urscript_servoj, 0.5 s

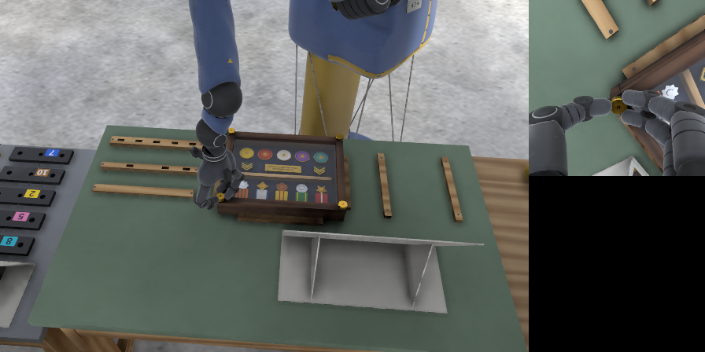R joints 33 134 -80 111 -44 21 -13, 130 -900 65, 0 0 -100, -4 100 0, 13, tips 0 -19 158, 15 16 160, -15 17 160. Torso joints 631. Base. Camera 735 -1365 1094, -43 46 -78, 72 69 1
servoj([0.5792, 2.3399, -1.3999, 1.9363, -0.7639, 0.3707, -0.2195])
rq_move(234)
set_thumb([0.000, -0.019, 0.158])
set_index([0.015, 0.016, 0.160])
set_middle([-0.015, 0.017, 0.160])
set_torso([0.631])
set_base([0.000, 0.000, 0.0000])

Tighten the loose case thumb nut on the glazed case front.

servoj([0.7183, 2.3239, -1.4019, 1.9309, -0.9049, 0.3311, 0.7109])
rq_move(255)
set_thumb([0.000, -0.014, 0.155])
set_index([0.015, 0.012, 0.157])
set_middle([-0.015, 0.011, 0.157])
set_base([0.000, 0.000, 0.0005])
